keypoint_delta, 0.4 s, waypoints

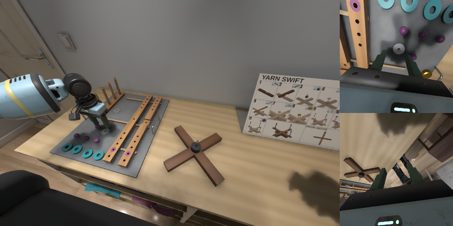R 447 259 88, -29 94 -16, 50 1 -86, 56. L -327 412 364, 1 100 0, -96 1 27, 54. Base. Head 14 43. Camera 488, 0 68 73, 100 0 0

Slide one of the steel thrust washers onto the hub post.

R500501500500499500500500500 L493500503499500502499501502 B500500500 E499499
